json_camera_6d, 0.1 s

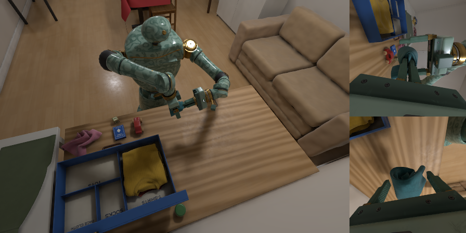R 3 -42 830, 21 47 86, -31 -80 52, 97. L 42 -57 822, -93 36 2, -29 -71 -64, 5. Base. Camera 1677, 4 -54 -84
{"right": {"position": [0.003, -0.042, 0.830], "rotation": [-0.927, 0.374, 0.026, -0.308, -0.800, 0.515], "gripper": 0.097}, "left": {"position": [0.042, -0.057, 0.822], "rotation": [0.216, 0.604, -0.767, -0.292, -0.710, -0.641], "gripper": 0.005}, "base": [0.000, 0.000, 0.000]}

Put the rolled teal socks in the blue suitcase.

{"right": {"position": [0.003, -0.041, 0.832], "rotation": [-0.927, 0.375, 0.027, -0.308, -0.799, 0.516], "gripper": 0.097}, "left": {"position": [0.042, -0.057, 0.822], "rotation": [0.216, 0.606, -0.766, -0.291, -0.709, -0.643], "gripper": 0.003}, "base": [0.000, 0.000, 0.000]}
